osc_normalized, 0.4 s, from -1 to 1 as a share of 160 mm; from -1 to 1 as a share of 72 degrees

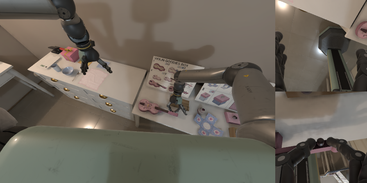R 396 -280 53, -51 -2 -86, -20 -97 14, 19, tips 0 -19 145, 23 95 135, 0 18 146, -23 95 136. L 494 263 394, 0 0 -100, 0 -100 0, 126, tips 0 76 145, 23 -74 147, 0 -74 147, -23 -74 147. Base. Camera 123 4 798, 51 3 -86, 6 -100 0

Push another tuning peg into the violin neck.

[0.007, -0.003, 0.004, 0.000, 0.000, 0.000, 0.68, 0.000, -0.007, 0.001, 0.000, 0.008, -0.002, 0.000, 0.007, 0.000, 0.000, 0.014, -0.016, 0.000, 0.000, 0.000, 0.000, 0.000, 0.000, -1.00, 0.000, 0.000, 0.000, 0.000, 0.000, 0.000, 0.000, 0.000, 0.000, 0.000, 0.000, 0.000, 0.000, 0.000, 0.000]
